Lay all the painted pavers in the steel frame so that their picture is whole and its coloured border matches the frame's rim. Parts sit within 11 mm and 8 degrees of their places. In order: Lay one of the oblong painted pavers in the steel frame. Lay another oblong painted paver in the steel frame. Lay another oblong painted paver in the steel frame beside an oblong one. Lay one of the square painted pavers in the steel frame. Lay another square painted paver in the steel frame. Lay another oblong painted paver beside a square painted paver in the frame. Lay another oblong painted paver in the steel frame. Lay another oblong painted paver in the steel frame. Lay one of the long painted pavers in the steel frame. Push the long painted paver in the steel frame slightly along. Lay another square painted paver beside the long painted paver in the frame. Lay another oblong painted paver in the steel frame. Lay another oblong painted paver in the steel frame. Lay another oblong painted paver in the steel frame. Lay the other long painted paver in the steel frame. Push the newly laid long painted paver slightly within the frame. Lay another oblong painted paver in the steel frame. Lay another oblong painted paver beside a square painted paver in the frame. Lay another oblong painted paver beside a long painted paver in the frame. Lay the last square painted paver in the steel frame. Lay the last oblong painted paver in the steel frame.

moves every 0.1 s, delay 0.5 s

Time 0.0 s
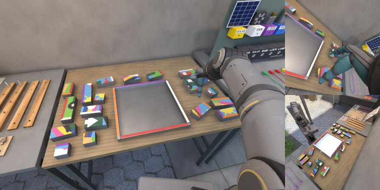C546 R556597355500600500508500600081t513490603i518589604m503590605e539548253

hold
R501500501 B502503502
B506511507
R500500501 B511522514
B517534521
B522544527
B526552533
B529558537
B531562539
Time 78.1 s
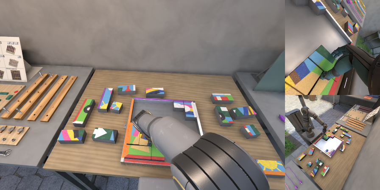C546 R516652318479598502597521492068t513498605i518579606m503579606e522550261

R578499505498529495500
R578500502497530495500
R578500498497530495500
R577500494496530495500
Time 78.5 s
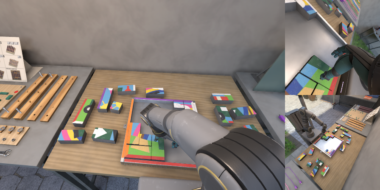C546 R526647320482598504596519478070t513498605i518580606m503580605e530549262

R576500490496530495500
R576501486496530495500
R574500484496529496500
R569501482496527496500
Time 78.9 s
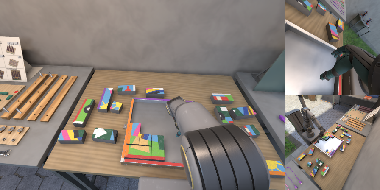C546 R552647321488599506585513448070t513498605i518580606m503580605e523551267

R556504485496522497500
R541508488497517498500
R524511493
R512511496500505499500
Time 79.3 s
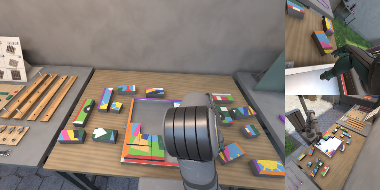C546 R577647318495600504562506422070t513498605i518580606m503580605e520557282

R504508499
hold
R501501500500500500500
hold
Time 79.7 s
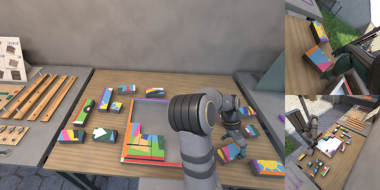C546 R595648313499600501541501409070t513498605i518580606m503580605e527564297

hold
hold
hold
R500504501
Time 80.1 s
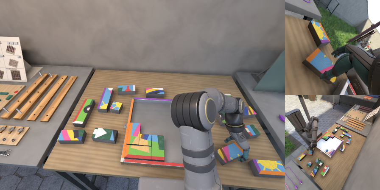C546 R600651312500600500535500406070t513498605i518580606m503580605e529566300

R500509501
R500516501499500500500
R500521500t500502500i500499500m500497500
R500521500t500504500i500497500m500495500
R500517500m500495500
R500510500t500503499i500497499m500495500
Rt500503499i500497499m500495500
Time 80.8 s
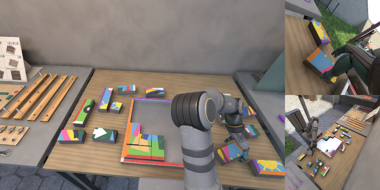C546 R600652312500600500535500406070t513498605i518580606m503580605e529567301

Rt500504500i500496500m500495500
R501500500t500506500i500494500m500500501
Rt500506500i500494500m500501500
Rt500502500i500499500m500499500
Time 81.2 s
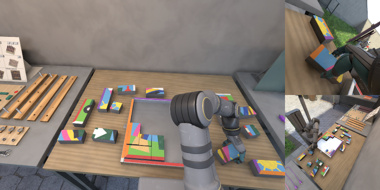C546 R600659312500600499535499406063t513501605i518578606m503576605e530570304

Rt500513500i500492500m500495499
Rt501525497i500484499m500491499
Rt502533494i500479497m500488498
R500499500
R499494501500499500500t503533493i499478497m500488498
R497487502500497500500
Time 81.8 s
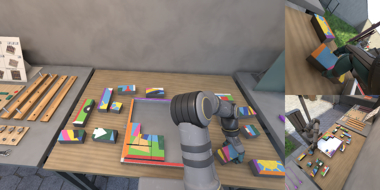C546 R600660312500600499535499406054t513506604i518572605m503573605e530571305

R488477506500490500500
R478468511500482500500
R464462518500472500500
R454463523500465500500
R446472527500459500500
R444483528500457500500
R443492529500456500500
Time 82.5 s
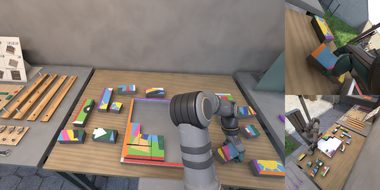C546 R598657312500600499538500407053t514507605i517572605m503572605e528569302

R443496529500456500500
R443498529500456501500
R442499528499456501500t501533493m501488498
R443499528499456501500
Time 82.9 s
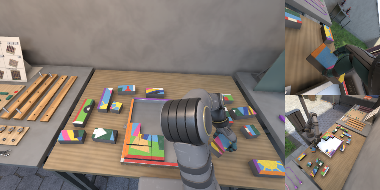C546 R585646319500600500568500427053t514507605i517572605m503572605e520559287

R443499528500456500500
R443498529500456500500
R443498529500456500500
R443498529500456501500
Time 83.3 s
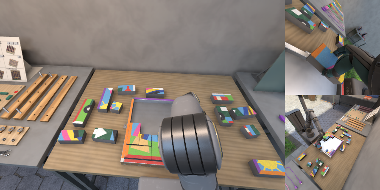C546 R566644329501600500595499469053t514507605i517572605m503572605e517554273

R443498529500456501500
R444498528500457501500
R444498529501456501500
R445498528501457501500
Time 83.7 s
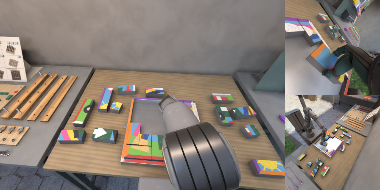C546 R547645338501600499598499519053t513507605i517572605m504572605e518552267

R445498529501457501500
R449498527500460501500
R454497524500464501500
R465497519500472501500
